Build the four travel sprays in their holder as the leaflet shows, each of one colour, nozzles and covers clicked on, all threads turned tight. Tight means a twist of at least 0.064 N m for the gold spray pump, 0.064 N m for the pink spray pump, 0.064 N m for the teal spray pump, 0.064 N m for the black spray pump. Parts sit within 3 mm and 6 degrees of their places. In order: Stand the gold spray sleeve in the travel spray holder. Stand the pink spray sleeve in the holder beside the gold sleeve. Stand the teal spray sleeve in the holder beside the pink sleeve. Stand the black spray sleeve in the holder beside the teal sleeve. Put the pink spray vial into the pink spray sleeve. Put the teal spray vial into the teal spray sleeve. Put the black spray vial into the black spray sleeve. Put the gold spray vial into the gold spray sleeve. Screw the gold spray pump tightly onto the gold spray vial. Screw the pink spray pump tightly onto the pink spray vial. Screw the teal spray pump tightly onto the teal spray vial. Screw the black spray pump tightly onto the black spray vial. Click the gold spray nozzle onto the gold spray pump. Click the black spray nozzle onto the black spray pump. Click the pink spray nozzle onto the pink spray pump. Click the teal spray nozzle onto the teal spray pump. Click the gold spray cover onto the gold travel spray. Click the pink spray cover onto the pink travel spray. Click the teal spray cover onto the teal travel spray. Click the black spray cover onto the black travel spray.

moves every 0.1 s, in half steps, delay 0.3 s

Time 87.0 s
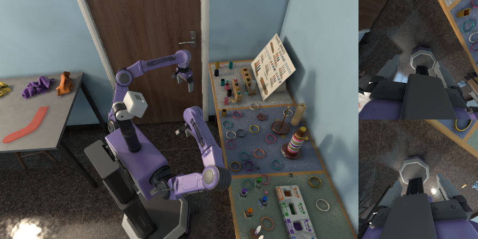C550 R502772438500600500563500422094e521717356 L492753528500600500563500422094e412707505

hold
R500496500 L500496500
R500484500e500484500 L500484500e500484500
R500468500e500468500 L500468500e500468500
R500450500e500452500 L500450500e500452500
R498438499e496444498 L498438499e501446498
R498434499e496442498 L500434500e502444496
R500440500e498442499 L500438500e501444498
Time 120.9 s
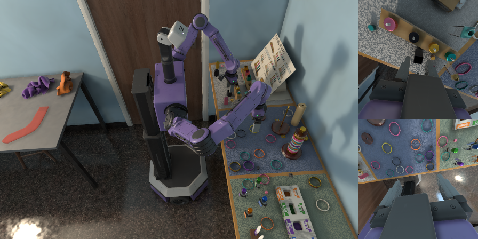C550 R575741440500600500504500400094e511700388 L569802565500600500531500405042e521685592

L500508500500500500460e505504498
L500500500500500500460e503500499
L500500500500500500466
hold
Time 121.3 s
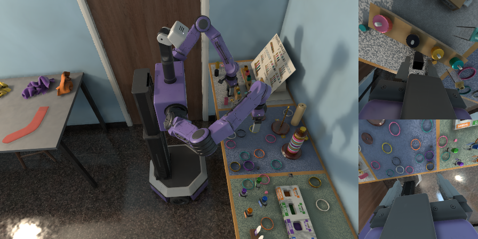C550 R575741440500600500504500400094e511700388 L569808565500600499532500405042e523687592

L499496502
L497476501
L498448499
L500412500e445466518
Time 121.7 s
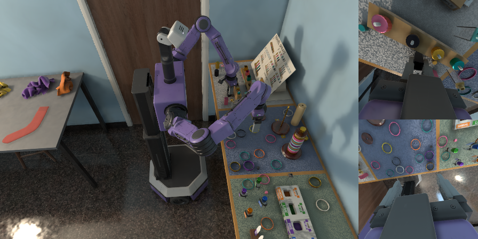C550 R575741440500600500504500400094e511700388 L569808565500600500532500405024e523687592

L504384502e431462525
L518370509500504500500e433468528
L542372518502510501500e452482526
L580398536502518501500
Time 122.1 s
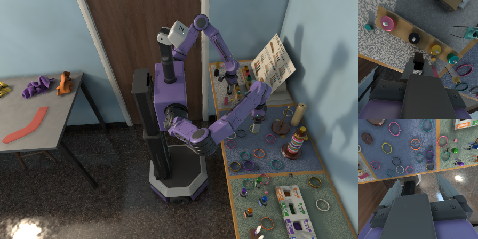C550 R575741440500600500504500400094e511700388 L569799565500600500532499405024e516682594

L617432551502526501500
L644470564499530502500
L653504568500532500500
L644548566500530500500
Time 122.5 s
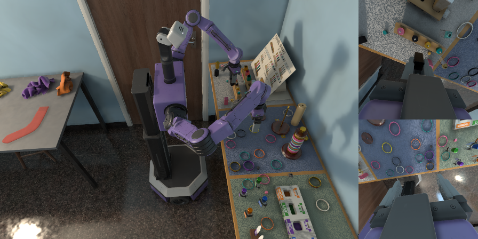C550 R575741440500600500504500400094e511700388 L574781568500600500527500404024e510680598

L624584557501526498500e596606493
L587604541501520498500
L552604525
L523582511
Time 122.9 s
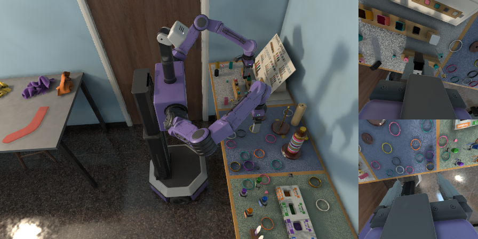C550 R575741440500600500504500400094e511700388 L598779578499600499510500401024e523691598

L507558503
hold
L498514499
L500504500
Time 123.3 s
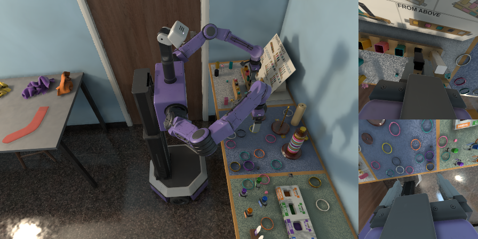C550 R575741440500600500504500400094e511700388 L609795584499600500502500400024e534705596

hold
hold
hold
L497504501500500500506
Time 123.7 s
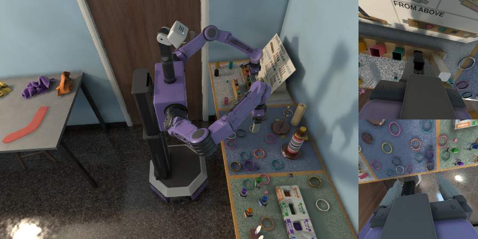C550 R575741440500600500504500400094e511700388 L610799584500600500502500400024e535707596

L496510500
L496524500
L497534501
L500538500
L500534500
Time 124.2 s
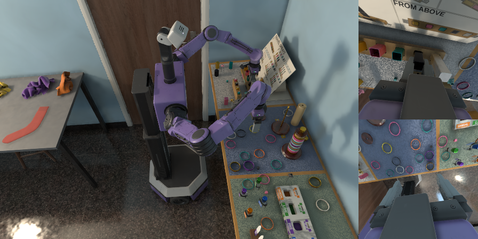C550 R575741440500600500504500400094e511700388 L609799584500600500502500400025e535707596

L500522500
hold
L500502500
hold
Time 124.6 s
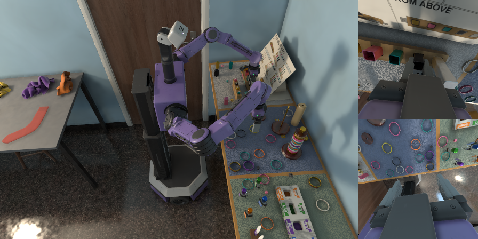C550 R575741440500600500504500400094e511700388 L609805584499600500502500400025e537710596

hold
L500500500500500500511
hold
hold
hold
